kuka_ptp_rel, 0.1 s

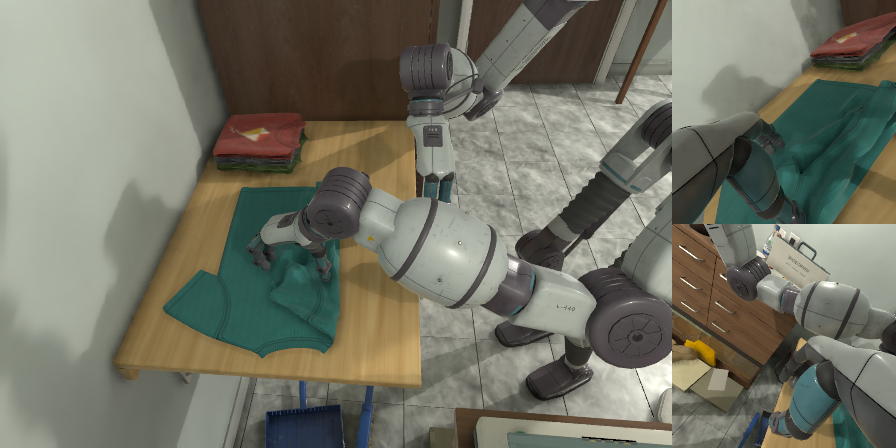R joints 34 26 -21 134 51 -93 -19, 477 -61 868, 0 0 -100, 38 92 0, 52, tips 21 22 153, 30 94 155, 6 95 155. L joints 59 12 -36 91 31 -75 -1, 774 -52 812, 1 0 -100, -77 64 -1, 100, tips 21 2 154, 30 -118 155, 5 -118 154. Torso joints 464. Base. Camera 827 501 1491, -17 -67 -72, -94 32 -7

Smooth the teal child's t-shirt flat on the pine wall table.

R: GRIP(52.6)
L: PTP_REL {A1 -0.16, A2 -0.01, A3 -0.05, A4 -0.15, A5 -0.08, A6 0.28, A7 -0.08}
L: GRIP(99.4)
